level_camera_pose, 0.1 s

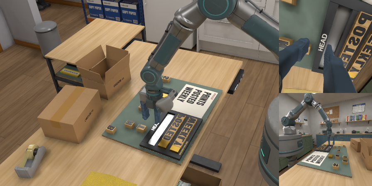R -20 913 962, -1 100 -1, 86 0 -50, 40. Base. Camera 982, -6 62 78, 99 10 0
R495728491499600499586500450040 B500500500

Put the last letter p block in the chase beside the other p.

R491728502499600500587501450040
